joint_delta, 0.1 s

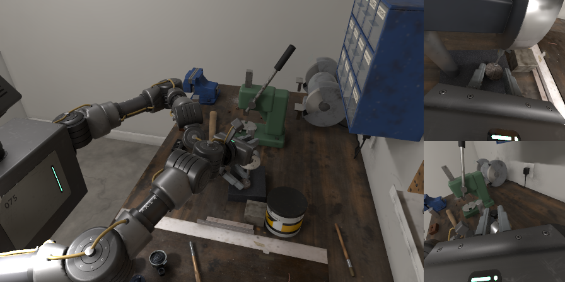R joints 96 -11 -72 60 -32 -8 -91, 644 292 215, 41 87 -27, 90 -43 0, 16. L joints 92 58 -83 121 -56 -36 -52, 627 296 49, 82 -17 -55, -20 -98 0, 39. Torso joints 599. Camera 702 -422 721, -19 79 -58, 97 24 0

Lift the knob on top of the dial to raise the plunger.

R500501500502501499500495 L497491501483506501489490
